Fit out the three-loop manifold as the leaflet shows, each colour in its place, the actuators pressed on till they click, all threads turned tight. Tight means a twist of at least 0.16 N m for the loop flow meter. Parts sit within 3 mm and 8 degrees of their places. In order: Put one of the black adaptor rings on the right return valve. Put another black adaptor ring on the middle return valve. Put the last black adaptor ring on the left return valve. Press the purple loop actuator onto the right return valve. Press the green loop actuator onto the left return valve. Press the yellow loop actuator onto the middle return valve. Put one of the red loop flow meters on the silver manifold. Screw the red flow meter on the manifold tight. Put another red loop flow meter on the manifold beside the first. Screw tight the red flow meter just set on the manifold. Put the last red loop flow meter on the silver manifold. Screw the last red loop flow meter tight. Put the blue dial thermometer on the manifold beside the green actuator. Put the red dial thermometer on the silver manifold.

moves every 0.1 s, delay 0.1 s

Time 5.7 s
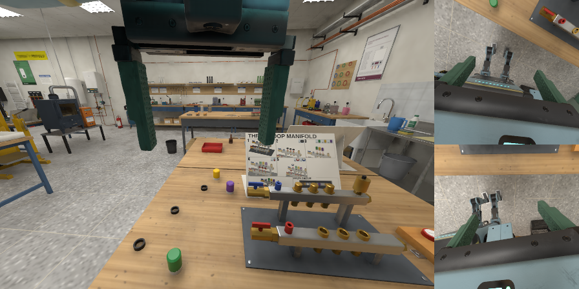C520 R573516276500600500599500513110e619484220 L499508282500600500599500513110e435490261 E493520

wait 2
L501500502501500499500
L501501504502501499500
L501501506503501498500
L503501509504502497500
L504502512506503496500e495500499
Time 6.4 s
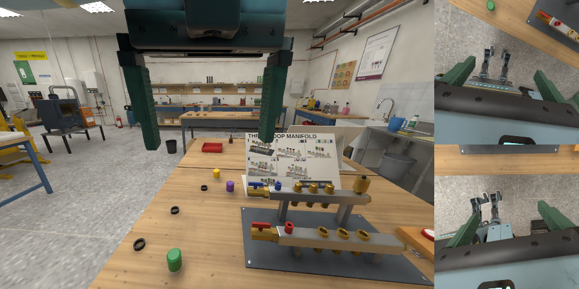C520 R573516276500600500599500513110e619484220 L500508284503600504599497512110e434490261 E493520

L504502516507503495500e493499498
L503501518509503495500e492500499
L504500521510504495500e491501499
L504499524512506494500e491501500
L504498526514507494500e489502500
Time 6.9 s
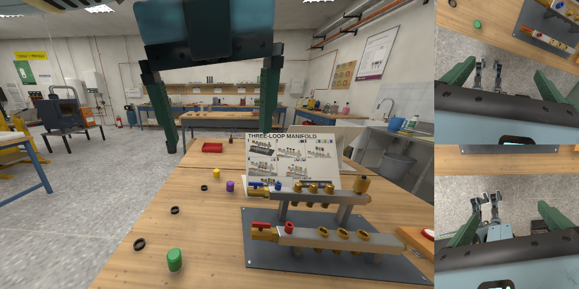C520 R573516276500600500599500513110e619484220 L502508294513597519599486503110e431491261 E493520

L503497528516507494500e488502500
L503494530517508495500e488501499
L502492531519510496500e487501498
L502489532521511496500e486502498
L501486533523511497500e485503498
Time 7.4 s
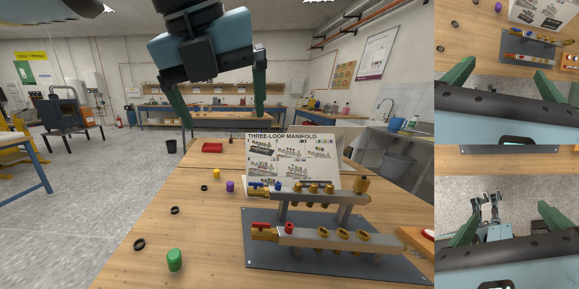C520 R573516276500600500599500513110e619484220 L504505311527585546596480481110e425492261 E493520

L500483532525512499500e485503498
L500481530526514501500e484504498
L499479527528514502500e483503497
L499476524530515504500e482504496
L499474520531515506500e482505496
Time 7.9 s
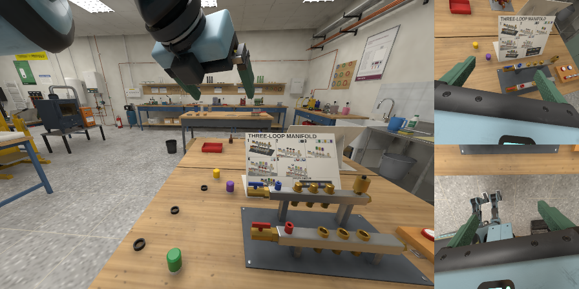C520 R573516276500600500599500513110e619484220 L503495327541555573587499451110e416493259 E493520

L499474515532515507500e482506497
L499474509534516510500e480506495
L500474503535516512500e481506495
L500473496536516513500e481506494
L500472490538516514500e481507494
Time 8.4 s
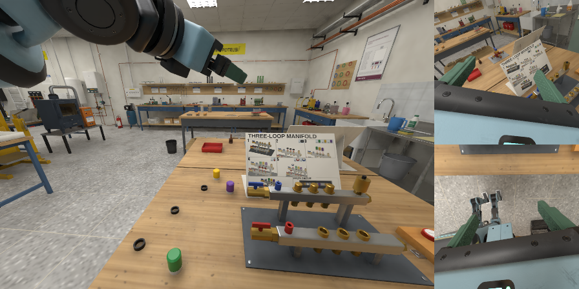C520 R573516276500600500599500513110e619484220 L503480333559514580565550443110e406496257 E493520

L499471484541515515500e481508493
L499472477544514517500e482508493
L498475471546513518500e482508493
L497480467547512519500
L496488463548511520500
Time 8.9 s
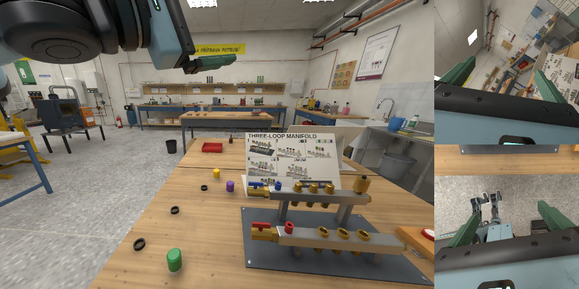C520 R573516276500600500599500513110e619484220 L502465321579479557529595494110e396500253 E493520

L495498460547511521500
L494507460547511521500
L492517460547511521500
L490527463546510522500e485508490
L487534466544511523500e486505488
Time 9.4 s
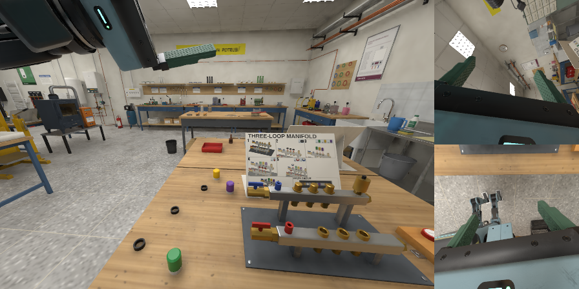C520 R573516276500600500599500513110e619484220 L499469299596482519499569573110e387505248 E493520

L483541470542512523500e487506489
L479547475540513524500e487508490
L475550480538513524500e488508490
L471552485535513524500
L467552490532514525500
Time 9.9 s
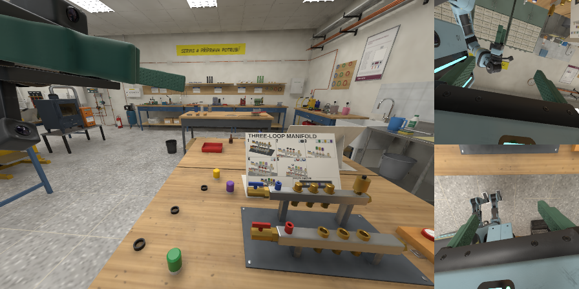C520 R573516276500600500599500513110e619484220 L488494285598522497504496600110e379509242 E493520

L463551493529515525500
L459549496526515525500
L456546498522514525500
L454542500519514524500
L454537501517513523500
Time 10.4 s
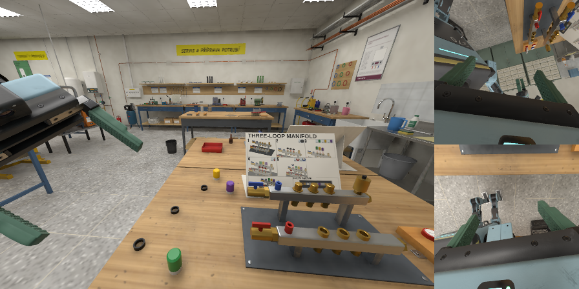C520 R573516276500600500599500513110e619484220 L465521282575566495541459581110e373514236 E493520

L453532501514513523500
L453528500511512523500e494502490
L455524500508510521500
L456520500507510520500
L459517499505509518500
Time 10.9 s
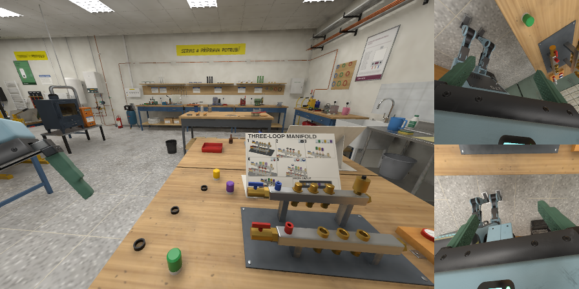C520 R573516276500600500599500513110e619484220 L440538283541591500574467559110e369518231 E493520

L462513499503508517500
L466510498502507515500
L469507497501506513500
L473505497501504512500
L477504498500504510500
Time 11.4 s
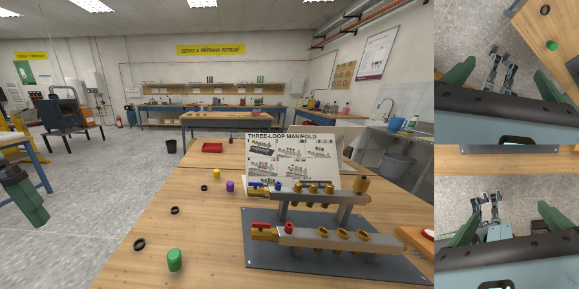C520 R573516276500600500599500513110e619484220 L420544281513599501588488546110e367521228 E493520

L481503498500503508500
L485503498500502507500
L489501498500502505500
L493500498499501503500
hold
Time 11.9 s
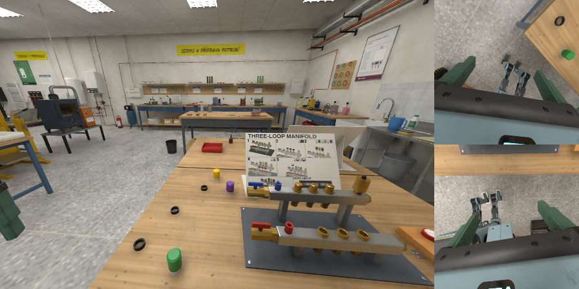C520 R573516276500600500599500513110e619484220 L411545280501600500591499542110e366522226 E493520

hold
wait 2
R502500500500501500500
R505500500501502501500
R508500499501503502500
R512500499501504502500 L500500500
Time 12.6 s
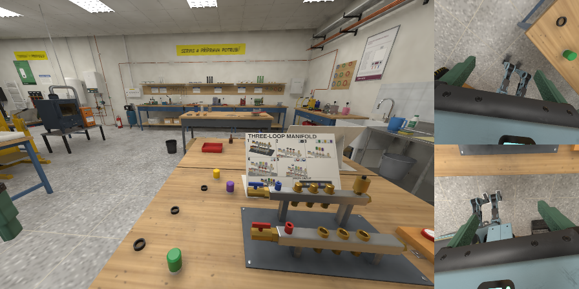C520 R574516276500600501599500511110e620485219 L411546280500600500591500542110e366522226 E493520

R515500499501505503500e509509491
R518501498502506504500e510511488
R520502498502507504500e513514489
R523503498501508505500e515516490
R524505498501509506500e517519489
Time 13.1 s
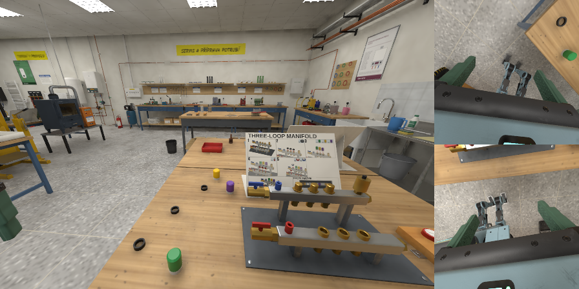C520 R582516275493600504600507501110e626490215 L411545280500600500591500542110e366522226 E493520

R525507498501509507500e518523489
R525509497501508507500e518525491
R524512498501508507500e518528492
R523514499500508508500
R521517500499507508500
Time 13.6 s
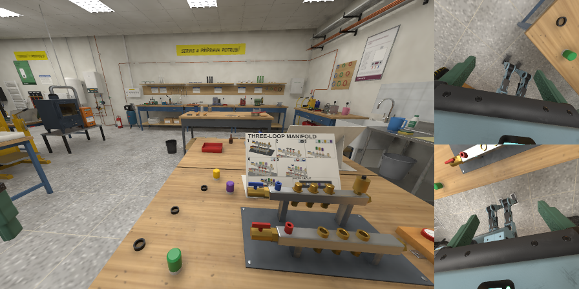C520 R596521274481598508597520485110e636504209 L411546280500600500591500542110e366522226 E493520

R518519502498506508500
R515521504498506508500e515534505
R511522506498505508500e513533509
R507523508497503507500e512534513
R502522510497501506500e509530518
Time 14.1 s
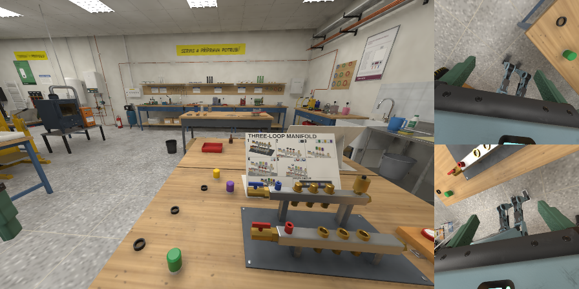C520 R605532276466594508590535473110e645523211 L411545280500600500591500542110e366522226 E493520

R498522513497500505500e507529522
R494521514496499504500e505527525
R490519515496498503500e503525528
R486517515497497501500e501522531
R483514516497497499500e498516532
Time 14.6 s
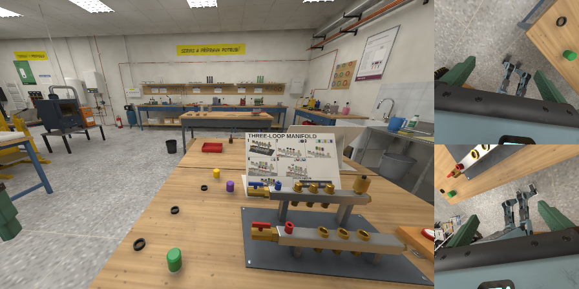C520 R603543283457590501586542471110e648538223 L411545280500600500591500542110e366522226 E493520

R481511516497497498500e496511533
R480509515498496497500e493508532
R480506515499496495500e493502531 Le500499498
R479504514499496494500e490498530
R477501514500496492500e489493533 Le500501500
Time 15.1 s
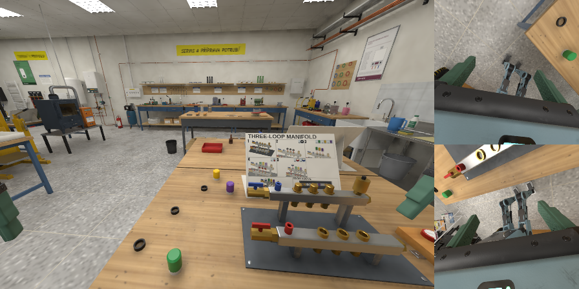C520 R593550291461592495590537475110e646545240 L411546280500600500591500542110e366522226 E493520

R479499512501496492500e488489527
R482499510501497492500e489488522
R483498509501498491500e488488523
R485497507502498491500e488487520
R487496507502498491500e490485515
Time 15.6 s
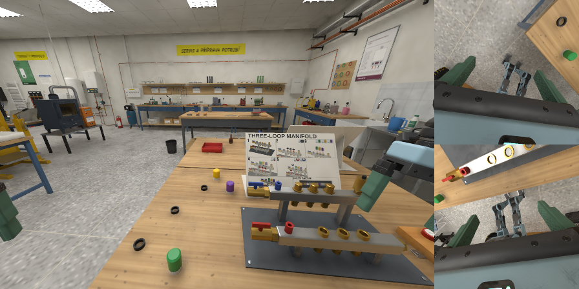C520 R582549298477597493596522481110e640539255 L411545280500600500591500542110e366521226 E493520

R489496506502499492500e490485513
R490496505502500493500e491485510
R492496504502500493500e491486509
R493496503503500494500e492488507
R495497503502500495500e493490506 L500500500
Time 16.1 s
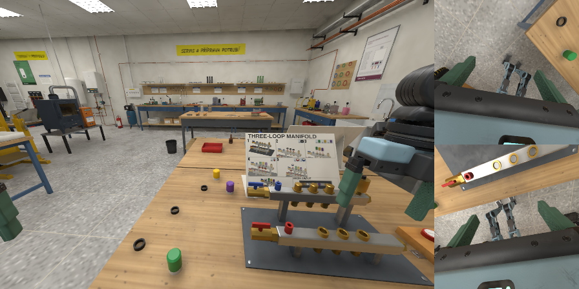C520 R576547301492600497598507483110e634531262 L411546280500600500591500542110e366522226 E493520

R496497502502500496500e495492504
R497497501501500497500e496492502
R499499501501500498500
R500499501
R500500500
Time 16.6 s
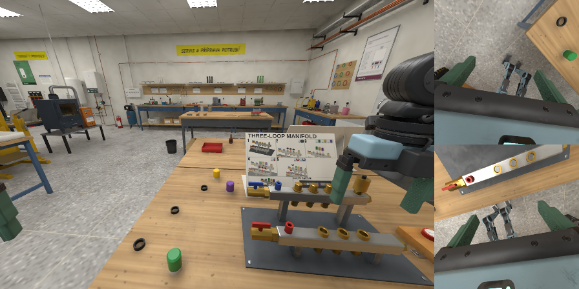C520 R574545302500600500599500483110e632526264 L411545280500600500591500542110e366522226 E493520

hold
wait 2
B501499499
B502495497
B504490493
B507485490
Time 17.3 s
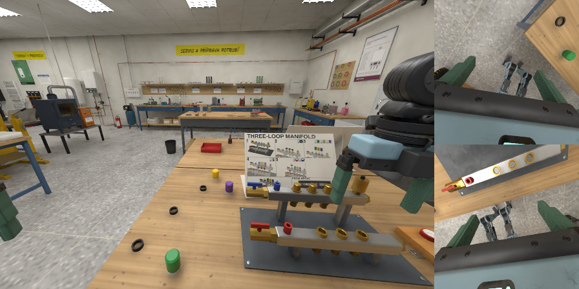C520 R574545302500600500599500483110e631526264 L411546280500600500591500542110e366522225 E493520

B509480487
B511476485
B512473482
B513470480
B514467478
